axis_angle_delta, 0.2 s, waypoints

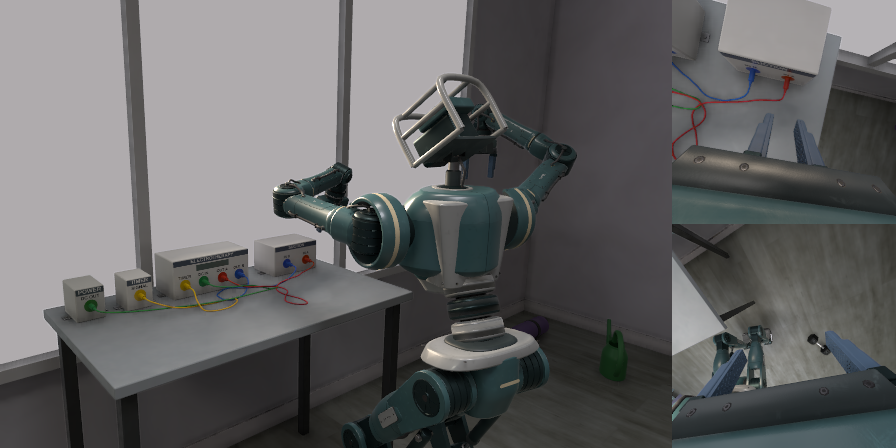R 361 -421 364, 0 0 -100, 0 -100 0, 110. L 580 60 177, 37 8 -93, 20 -98 0, 30. Base. Camera -938 896 562, 85 -49 -21, -50 -87 2

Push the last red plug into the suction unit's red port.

right position: 0.0 0.0 0.0
left position: -1.9 -0.4 2.7; rotation: 0.04 0.99 0.12 0.3
base: 0.0 0.0 0.0
